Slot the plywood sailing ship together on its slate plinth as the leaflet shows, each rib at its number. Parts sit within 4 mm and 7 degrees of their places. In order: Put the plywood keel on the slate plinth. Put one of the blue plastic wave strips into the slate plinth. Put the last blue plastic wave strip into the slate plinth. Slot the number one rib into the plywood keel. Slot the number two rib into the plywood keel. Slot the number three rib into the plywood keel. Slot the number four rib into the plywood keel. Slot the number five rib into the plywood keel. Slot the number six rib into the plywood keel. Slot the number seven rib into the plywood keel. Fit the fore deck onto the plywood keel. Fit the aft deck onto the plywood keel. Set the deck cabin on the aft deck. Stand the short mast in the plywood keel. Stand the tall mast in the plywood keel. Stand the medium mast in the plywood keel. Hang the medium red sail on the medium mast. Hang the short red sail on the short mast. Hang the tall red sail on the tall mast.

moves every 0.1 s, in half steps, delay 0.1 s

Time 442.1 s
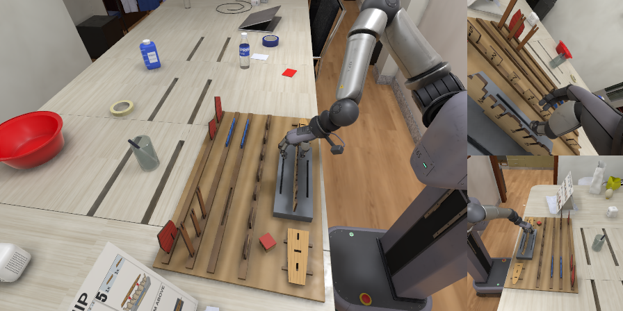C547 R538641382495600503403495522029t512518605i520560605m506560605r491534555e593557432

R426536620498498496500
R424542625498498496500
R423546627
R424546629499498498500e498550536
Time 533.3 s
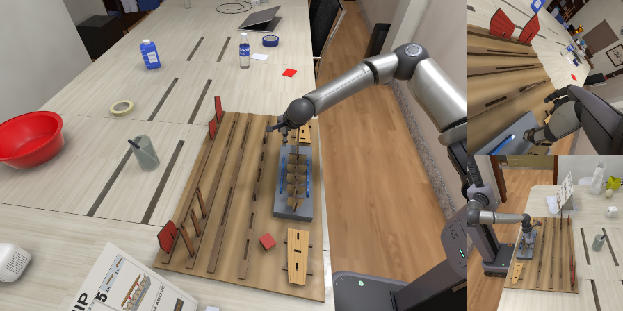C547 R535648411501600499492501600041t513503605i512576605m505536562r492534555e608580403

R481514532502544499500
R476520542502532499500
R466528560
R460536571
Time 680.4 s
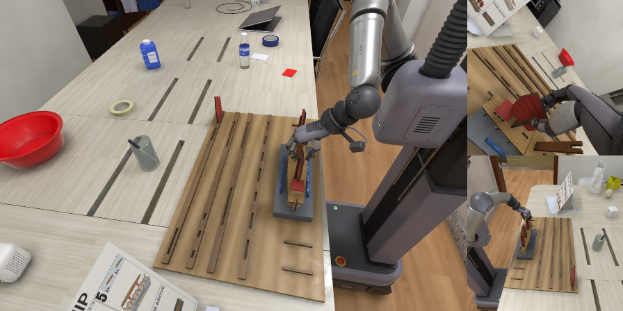C547 R540623363498600501402498519020t513523605i520556605m506556605r492534553e582547424

R502486525t500490500i500510500m500509500
R495480550r500500501e504488552
R482478577t500495500e504488576
R462486602e502494592
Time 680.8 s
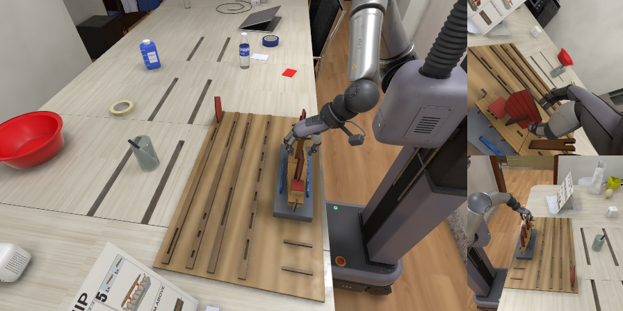C547 R540621367498600501402498519038t513514605i520565605m506564605r492534555e583546428

R443496619e499504602
R428506628499500498500
R418514632
R414518631
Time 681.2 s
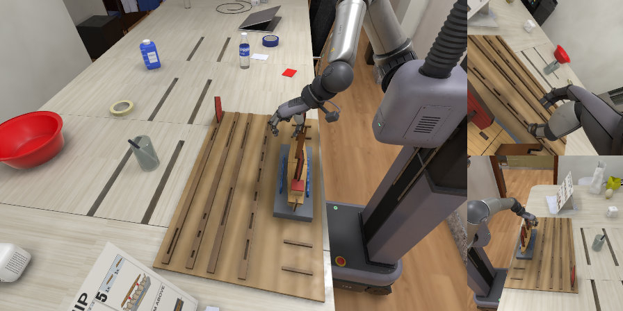C547 R530620386498600500402498519040t513513605i520566605m506565605r492534555e583546444

R414518631e496534590
R414518631
R414518631
R412518632
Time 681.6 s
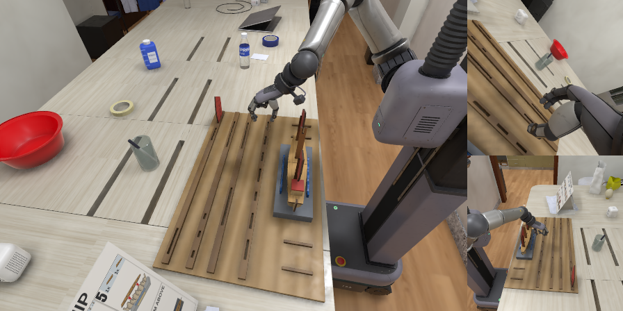C547 R516623408499600500402499519040t513513605i520566605m506565605r492534555e582551459

R412518632500500500500e495548565
R412518632e492552560
R415518633e489554552
R415518633
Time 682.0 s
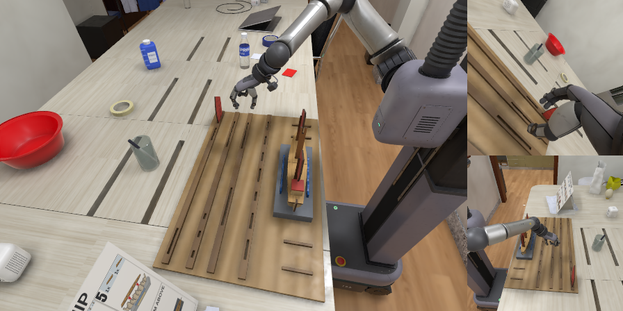C547 R501626429500600500402500519040t513513605i520566605m506565605r492534555e581558470

R414518631
R415518629502500499500
R418518625
R424516614
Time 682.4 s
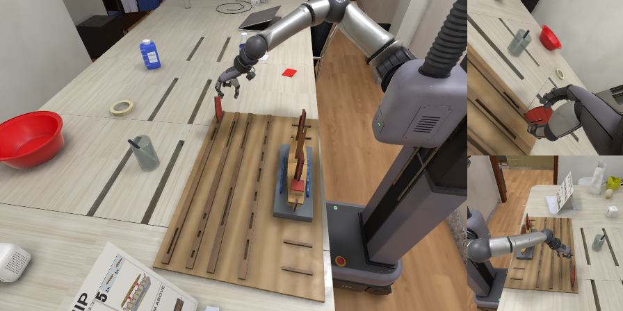C547 R487630451500600500402500519040t513513605i520566605m506565605r492534555e578567475

R436514596
R452514572
R470516547
R483512527
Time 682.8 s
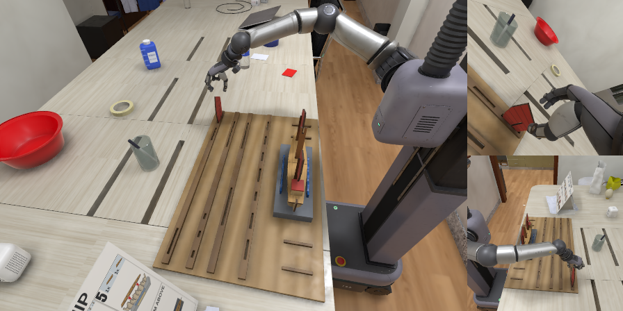C547 R476633466501600500402501519040t513513605i520566605m506565605r492534555e573576475

hold
hold
R501500497
hold
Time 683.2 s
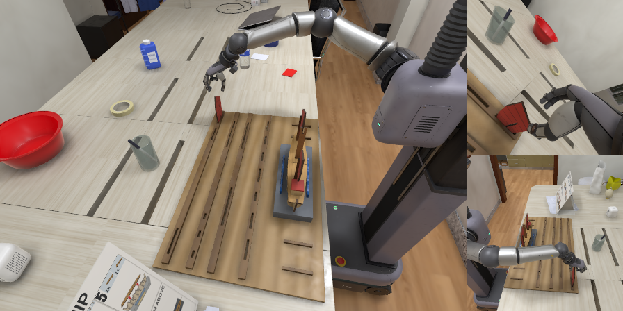C547 R475634469500600500402500519040t513513605i520566605m506565605r492534555e571579475

hold
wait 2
R502496495
R502494495
hold
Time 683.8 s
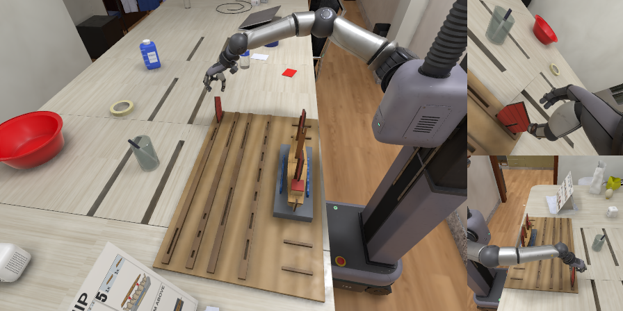C547 R475634469500600500402500519040t513513605i520566605m506565605r492534555e571579475

hold
hold
R503512497t500506500i499496500m500496500e501514508
R505528496498498501500i499495500m500495500e499516509
R505544496t500506500i500495500e499520509
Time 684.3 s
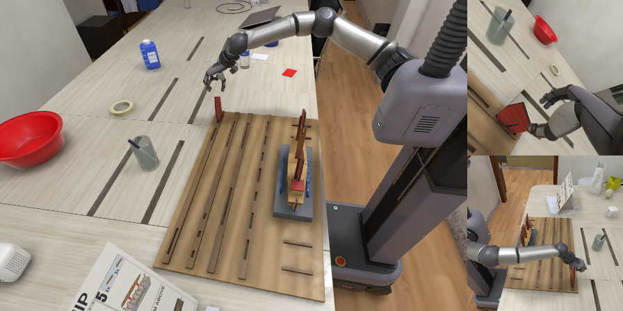C547 R475634468500600500402500519038t513514605i520565605m506564605r492534555e572579475

R503552497t500505500i500495500m500495500
R501548497501500502500t500504500i500495500m500495500
R501540497t500504500i500495500m500495500
R503524497t500504500i500495500m500495500
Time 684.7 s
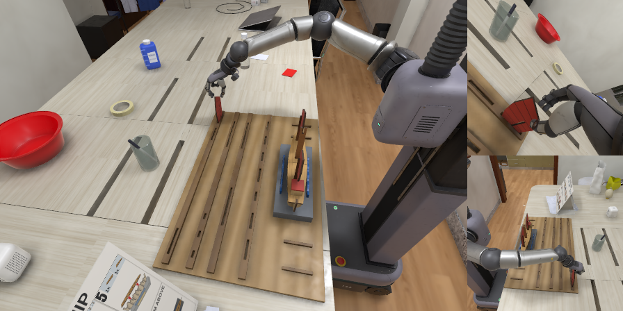C547 R475642468500600500402500518025t513521605i520558605m506558605r492534555e571582476

Rt500504500i500495500m500495500
Rt500504500i500495500m500495500
R502500499t500505500i500495500m500495500
Rt500505500i500495500m500495500
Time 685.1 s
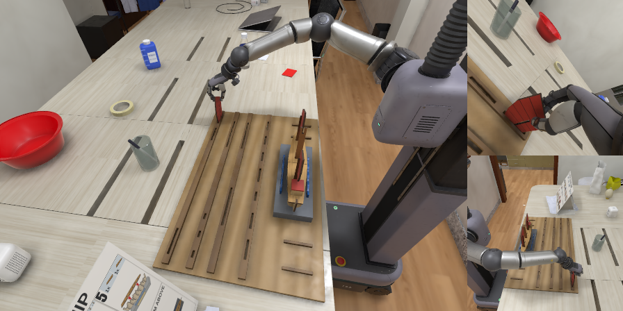C547 R475645468499600500402499518014t513525605i520552605m506552605r492534555e571583476

Rt500505500i500495500m500495500
Rt500505500i500495500m500495500
R501496497t500505500i500494500m500495500
Rt500502499i500497499m500499499
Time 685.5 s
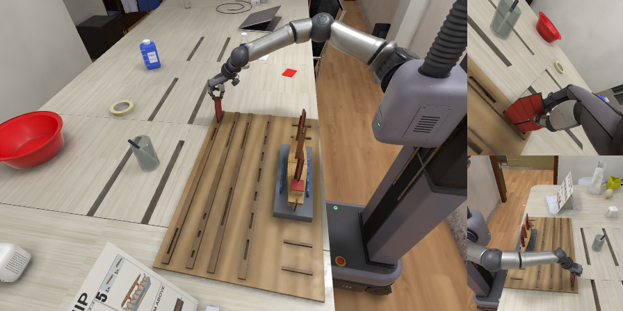C547 R475646468499600500402499518003t513530605i520547606m506546605r492534555e571583476

Rt500507497i499497498m499498498r500500499
R501498497t501513495i498496497m499496497r500500498
Rt501516494i498495497m499494497r500500497
R501486497t502514495i499494498
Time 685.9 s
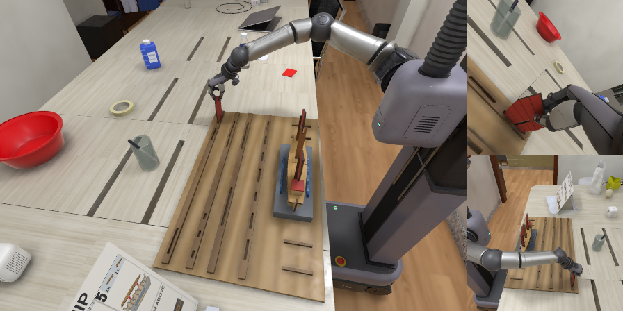C547 R475645468499600500402499518001t513532604i520545605m505546605r492534554e571583476

R501466497r500500498
R502436495r500500498
R507406491t501513495i498493497r500500498
R519388477e523452503
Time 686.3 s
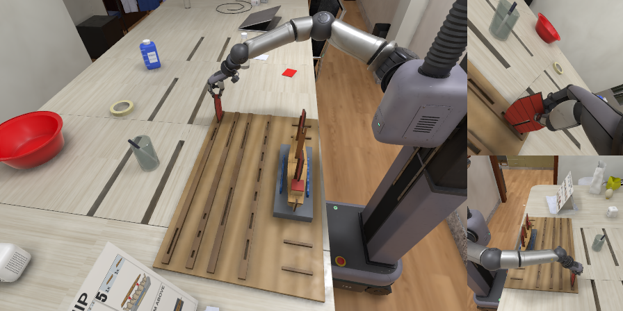C547 R475641468499600500402499518000t513533604i520546605m505546605r492534551e571581476

R534382458r500500498e532440504
R555392434e544432506
R576408408e551426503
R592422388r500501498e554426499
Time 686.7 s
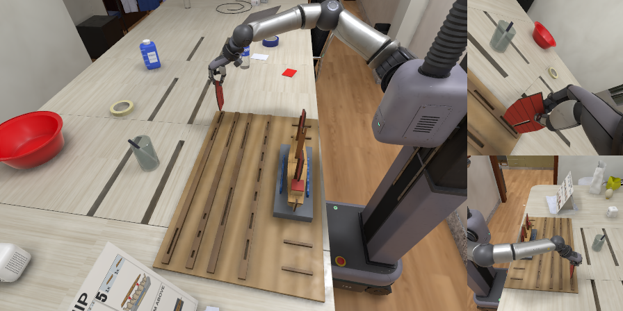C547 R479624463499600500402499518000t513533604i520545605m505546605r492534549e576572476

R599434379502500499500e553430493
R604440374e548432484
R603442373e545436477
R605442372r500501499e542440470
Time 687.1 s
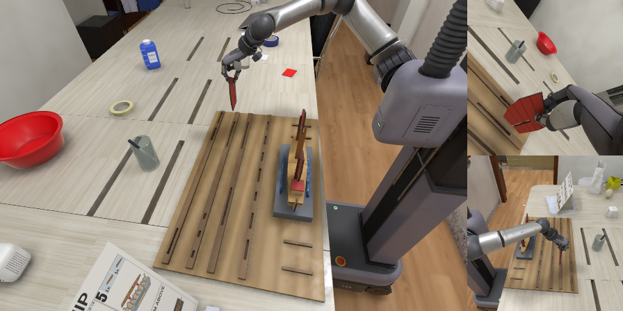C547 R495612444499600500402499518000t513533604i520545605m505546605r492535547e585560476

R605442372e538442462
R605444372502500499500e535444455
R603444373e532446448
R603444373e530448442
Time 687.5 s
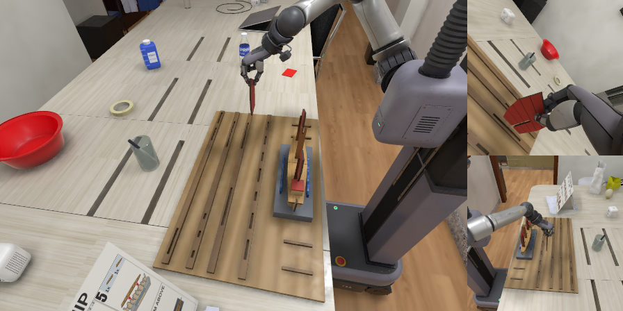C547 R512602424499600501402499518000t513533604i520545605m505546605r492536547e591550470

R603442373e530452438
R602444375e530454431
R598446377e520464433
R590452389e508476442
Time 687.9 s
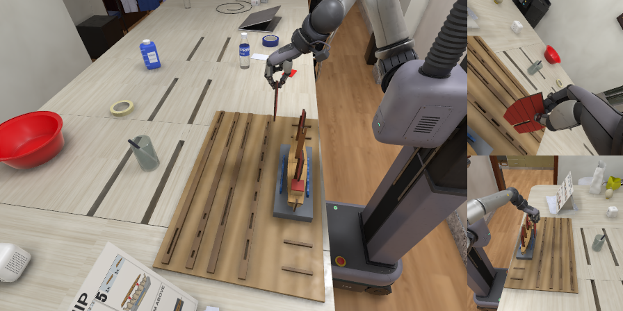C547 R528593403499600501402498518000t513533604i520545605m505546605r492536547e597542460

R577460405e499486451
R559474428500500500500e492494464
R538490452e486500478
R521500472e486504488
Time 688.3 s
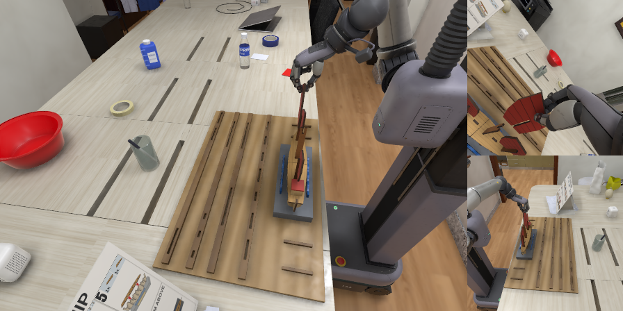C547 R542586387499600502402498518000t513533604i520545605m505546605r492536547e598539452

R510502487e490504496
hold
hold
hold
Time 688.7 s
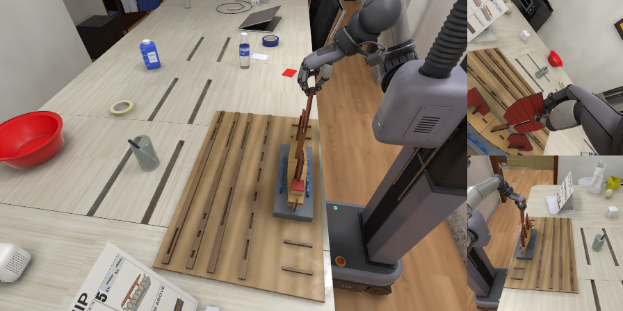C547 R544586384499600502402498518000t513533604i520545605m505546605r492536547e596539450

hold
hold
hold
R498502501
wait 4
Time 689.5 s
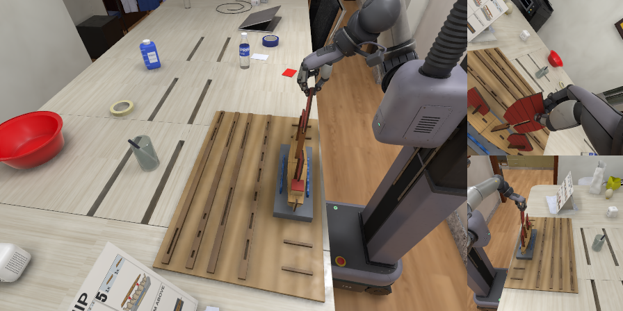C547 R544587384499600501402498518000t513533604i520545605m505546605r492536547e596539450

R501500497
R503502497500498504500
R503506497498496505500
R503506497
R501506497
R499510498
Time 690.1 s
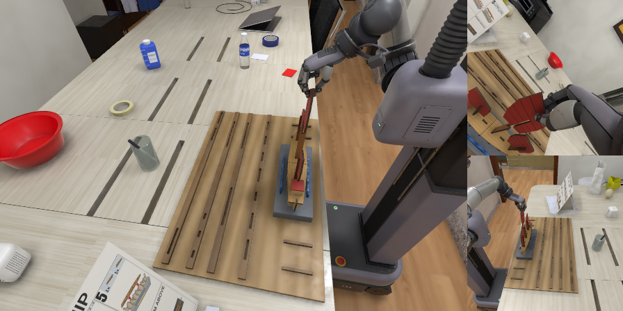C547 R545587384497600501401497517000t513533604i520545605m505546605r492536547e596539451

R499512498
R500514500
R500514500
R502514499
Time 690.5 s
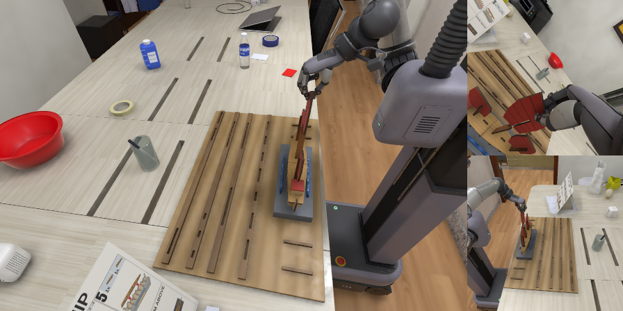C547 R545589384496600500401496517000t513533604i520545605m505546605r492536547e596539451

R502516499
R501516497
R499514498
R499514498
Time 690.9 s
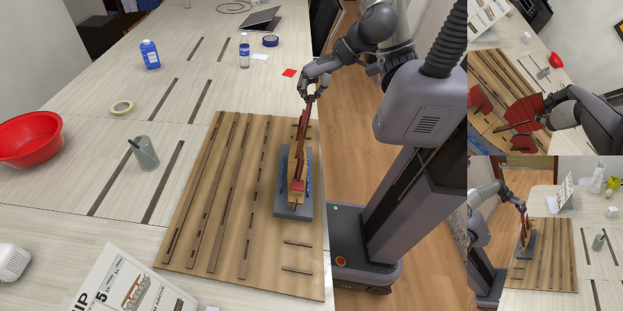C547 R545592384496600500401496517000t513533604i520545605m505546605r492536547e596539451

R500514500
R500514500
R500514500
R499514498
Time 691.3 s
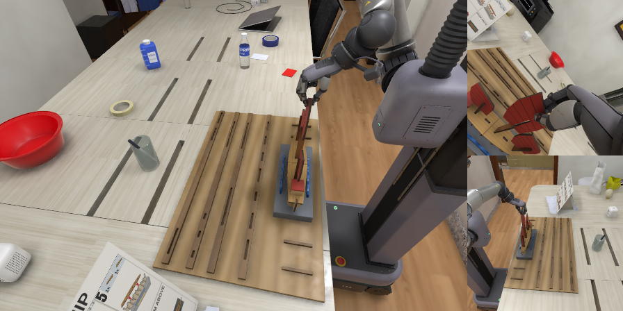C547 R545594384496600500401496517000t513533604i520545605m505546605r492536547e595539451

R501516497
R501516497
R502516499
R500514500e492504501
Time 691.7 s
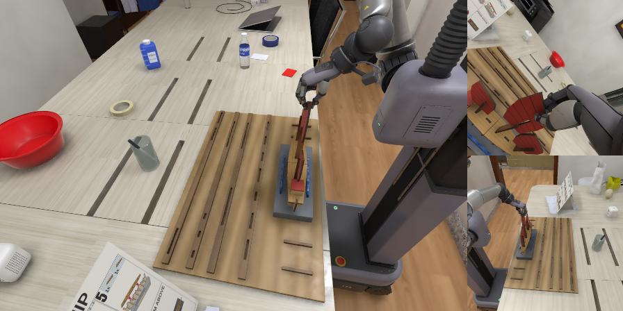C547 R545597384496600500401496517000t513533604i520545605m505546605r492536547e595539450

R500514500
R499514498
R499514498
R501514497
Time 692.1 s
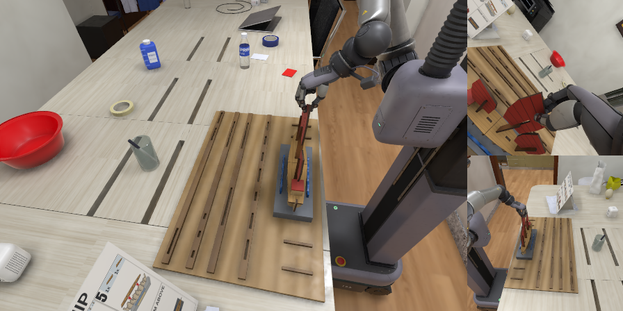C547 R545599384496600500401496517000t513533604i520545605m505546605r492536547e594540450

R502514499
R500514500
R500514500
R500514500
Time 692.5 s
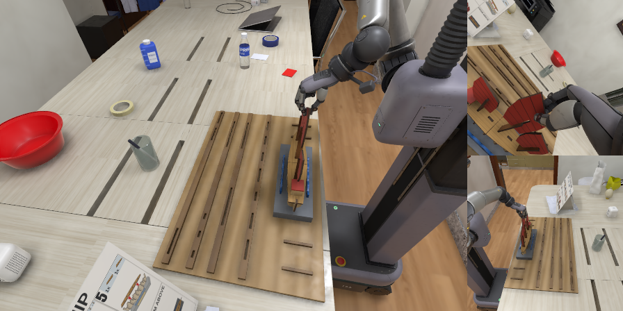C547 R545602384496600500401496517000t513533604i520545605m505546605r492536547e593540450

R499516498
R501516497
R501514497
R500514500
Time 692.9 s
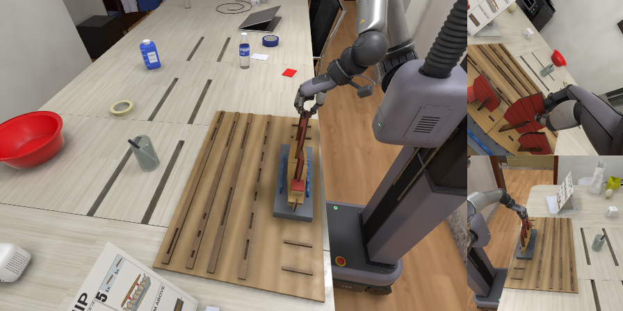C547 R545604384496600500401496517000t513533604i520545605m505546605r492536547e593540449

R500510500
hold
hold
hold
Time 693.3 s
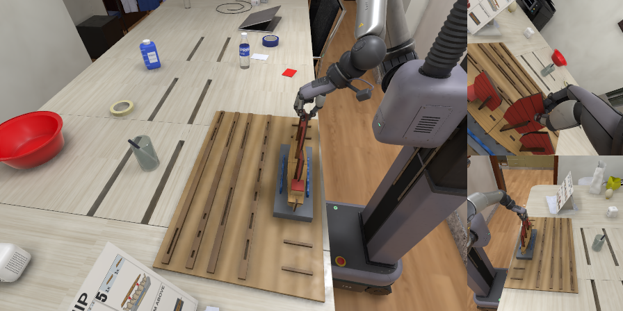C547 R545606384496600500401496517000t513533604i520545605m505546605r492536547e593540449

hold
hold
R500502500500502500500
R500506500t500512495r500501500
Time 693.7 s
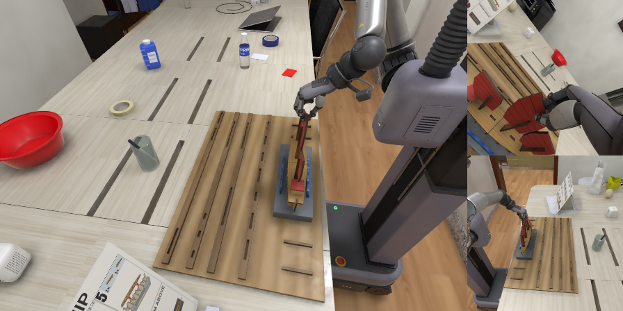C547 R545606384496600500401496517000t513533604i520545605m505546605r492536547e593540449

R500510500
R499512498
R501514497e492504497
R501514497e492504497
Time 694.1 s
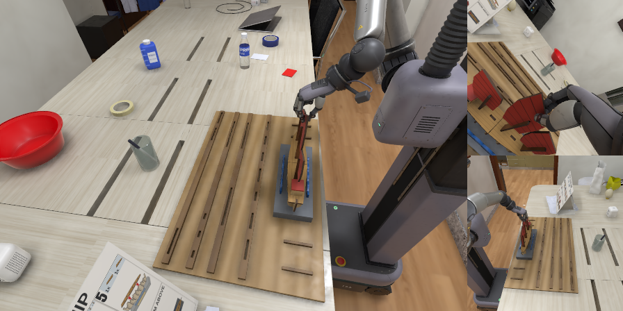C547 R545608384496600500402496517000t512532604i520545605m505546605r492536546e592540448

R501514497e492504497
R499514498e494502496
R500514500e494502496
R500514500e496502495
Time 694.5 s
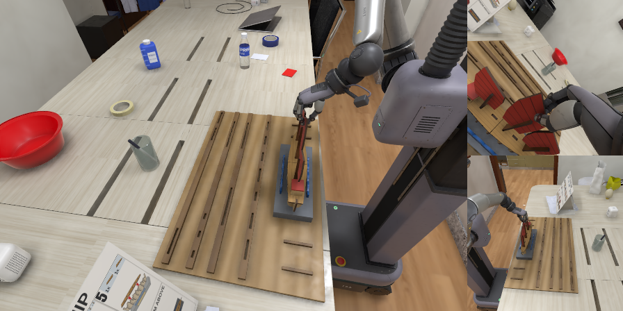C547 R545610384496600500402496517000t512532604i520545605m505546605r492536546e591541448

R500514500e496502495
R499514498e496502495
R499510498e496502495
Re498502496
